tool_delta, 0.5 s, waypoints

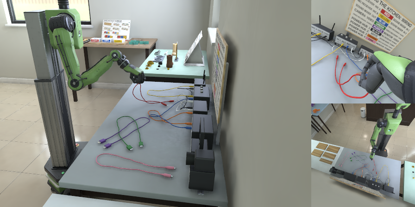R -99 501 1411, 17 98 4, 92 -15 -35, 0, tips 18 38 107, 19 50 109, 7 45 63, -10 43 55. Base. Camera 663, 0 41 91, 100 0 0

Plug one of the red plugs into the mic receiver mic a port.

R431454570499490495501t500510494i502490493m500500500r500500500 B500500500
